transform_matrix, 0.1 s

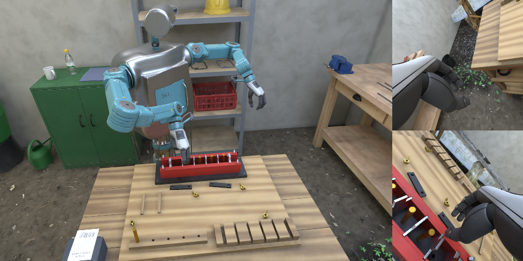R 371 -174 986, 1 -1 -100, 85 -52 1, 28, tips 15 25 125, 22 68 126, 5 68 125. L 421 331 1056, 0 0 -100, -100 0 0, 23, tips 15 -28 124, 22 -66 125, 5 -66 125. Base. Camera 1002 -763 1716, -57 60 -56, 74 67 -3
right matrix: 0.522 0.853 0.007 0.371 0.853 -0.521 -0.011 -0.174 -0.006 0.011 -1.000 0.986; gripper: 0.028; thumb: 0.015 0.025 0.125; index: 0.022 0.068 0.126; middle: 0.005 0.068 0.125
left matrix: -0.003 -1.000 0.001 0.421 -1.000 0.003 0.001 0.331 -0.001 -0.001 -1.000 1.056; gripper: 0.023; thumb: 0.015 -0.028 0.124; index: 0.022 -0.066 0.125; middle: 0.005 -0.066 0.125
base: 0.000 0.000 0.000

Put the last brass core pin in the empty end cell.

right matrix: 0.492 0.870 0.005 0.387 0.870 -0.492 -0.011 -0.226 -0.007 0.010 -1.000 0.989; index: 0.021 0.068 0.126
left matrix: -0.003 -1.000 0.001 0.421 -1.000 0.003 0.002 0.331 -0.002 -0.001 -1.000 1.056; gripper: 0.024; thumb: 0.015 -0.028 0.125; middle: 0.005 -0.067 0.125
